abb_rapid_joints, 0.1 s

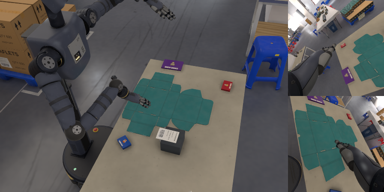R joints 39 33 -69 118 33 -77 36, 403 -42 132, -13 -11 -99, 78 61 -17, 29, tips 58 102 76, 26 140 101, 5 153 102, -18 144 98, -39 120 89. L joints 11 81 18 119 79 -87 26, 444 420 441, 0 0 -100, -100 0 0, 27, tips 55 -104 74, 26 -140 101, 4 -153 102, -18 -145 98, -39 -120 89. Torso joints 822. Base. Camera 842 -994 1264, -25 66 -71, 96 29 -7
T_ROB_R: MoveAbsJ [39.2,32.8,-68.9,118.4,32.8,-77.3,36.2], vmax, fine, tool0;
T_ROB_R: g_MoveTo 29.4;
T_ROB_R: Set_thumb [57.8,102.1,76.1];
T_ROB_R: Set_index [26.3,140.1,101.2];
T_ROB_R: Set_middle [4.7,152.9,102.4];
T_ROB_R: Set_ring [-17.6,144.4,98.2];
T_ROB_R: Set_little [-39.0,120.1,88.9];
T_ROB_L: MoveAbsJ [10.6,81.0,18.3,119.0,78.8,-86.6,25.9], vmax, fine, tool0;
T_ROB_L: g_MoveTo 27.5;
T_ROB_L: Set_thumb [55.3,-104.3,74.0];
T_ROB_L: Set_index [26.0,-140.5,100.8];
T_ROB_L: Set_middle [3.8,-153.0,102.1];
T_ROB_L: Set_ring [-17.9,-144.6,97.7];
T_ROB_L: Set_little [-39.2,-120.3,88.6];
Set_torso [821.7];
Set_base [0.0,0.0,0.0];

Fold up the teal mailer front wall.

T_ROB_R: MoveAbsJ [36.9,32.5,-70.2,115.0,30.1,-73.5,35.4], vmax, fine, tool0;
T_ROB_R: g_MoveTo 28.5;
T_ROB_R: Set_thumb [55.2,103.5,75.9];
T_ROB_R: Set_index [26.8,142.7,97.8];
T_ROB_R: Set_middle [4.8,153.3,102.0];
T_ROB_R: Set_ring [-17.7,144.6,98.1];
T_ROB_R: Set_little [-39.7,122.3,85.5];
T_ROB_L: MoveAbsJ [6.5,74.5,21.1,120.9,75.1,-88.5,22.3], vmax, fine, tool0;
T_ROB_L: Set_thumb [55.3,-104.6,74.0];
T_ROB_L: Set_index [26.8,-142.7,97.8];
T_ROB_L: Set_middle [3.9,-153.1,102.0];
T_ROB_L: Set_ring [-17.6,-144.6,97.9];
T_ROB_L: Set_little [-39.7,-122.3,85.5];
